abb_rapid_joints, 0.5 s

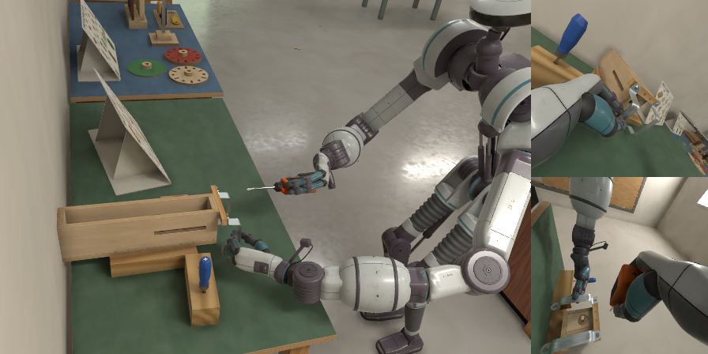R joints 42 22 -46 114 -17 -16 -12, 700 117 1000, 96 19 -19, -7 86 51, 36, tips 14 30 153, 31 84 154, 7 90 155. L joints 57 41 -43 71 139 -30 -10, 860 211 898, 11 -97 -22, -99 -11 -4, 3, tips 22 -46 153, 30 -69 155, 6 -69 154. Torso joints 490. Base. Camera 1146 1197 1888, -26 -76 -60, -97 23 13
T_ROB_R: MoveAbsJ [42.1,22.4,-46.3,114.2,-16.7,-16.0,-12.5], vmax, fine, tool0;
T_ROB_R: g_MoveTo 36.3;
T_ROB_R: Set_thumb [14.2,30.3,152.7];
T_ROB_R: Set_index [31.0,84.2,154.4];
T_ROB_R: Set_middle [6.8,89.8,154.7];
T_ROB_L: MoveAbsJ [57.2,41.5,-43.1,71.4,139.2,-29.6,-10.2], vmax, fine, tool0;
T_ROB_L: g_MoveTo 3.0;
T_ROB_L: Set_thumb [21.8,-45.8,153.1];
T_ROB_L: Set_index [29.9,-69.1,155.0];
T_ROB_L: Set_middle [5.9,-69.2,154.3];
Set_torso [489.9];
Set_base [0.0,0.0,0.0];

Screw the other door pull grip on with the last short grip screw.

T_ROB_R: MoveAbsJ [42.1,22.5,-46.4,114.3,-16.6,-16.1,-12.4], vmax, fine, tool0;
T_ROB_R: g_MoveTo 21.0;
T_ROB_R: Set_thumb [16.2,57.3,145.7];
T_ROB_R: Set_index [30.1,68.8,149.9];
T_ROB_R: Set_middle [6.9,78.6,151.7];
T_ROB_L: MoveAbsJ [57.2,41.5,-43.2,71.4,139.1,-29.5,-10.1], vmax, fine, tool0;
T_ROB_L: g_MoveTo 22.1;
T_ROB_L: Set_thumb [21.8,-34.4,153.2];
T_ROB_L: Set_index [29.7,-78.6,155.0];
T_ROB_L: Set_middle [5.8,-78.9,154.4];
Set_base [0.2,0.0,0.0];
